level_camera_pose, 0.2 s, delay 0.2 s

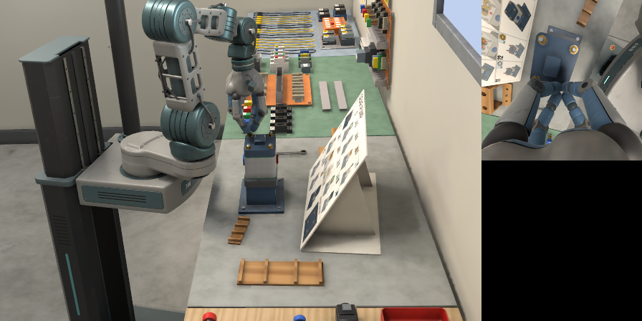R -14 709 1650, 5 100 -7, -84 8 53, 6, tips 0 -13 158, 12 0 158, 0 13 158, -13 0 157. Base. Camera 1713, -2 44 90, 100 5 0
R496677662505600493416508553006t500500500i500500500m500500500r500500500 B500500500

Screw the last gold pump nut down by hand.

R497681663505600493403507524004t500502499i499500499m500499500r501500500
